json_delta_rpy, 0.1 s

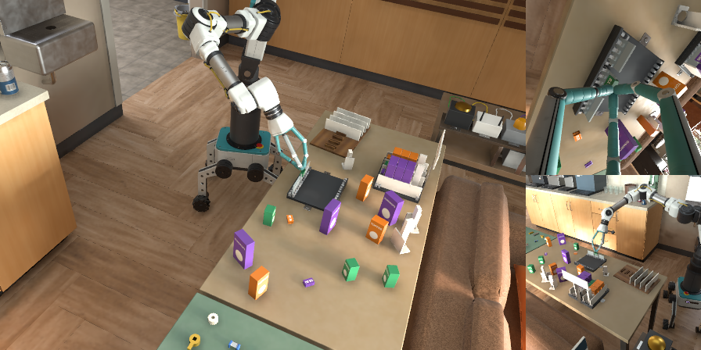R 261 -815 871, 54 -19 -82, 77 -29 57, 0, tips 0 -6 198, 5 3 197, -5 3 197. Base. Camera 143 -2013 1781, -1 78 -63, 99 8 8

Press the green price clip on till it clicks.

{"arm": {"position": {"x": 0.1, "y": 0.3, "z": -0.5}, "grip": 0.05, "thumb": {"thumb_x": 0.0, "thumb_y": -4.8, "thumb_z": 1.9}, "index": {"index_x": 5.0, "index_y": 2.9, "index_z": 2.4}, "middle": {"middle_x": -5.4, "middle_y": 2.7, "middle_z": 2.4}}}
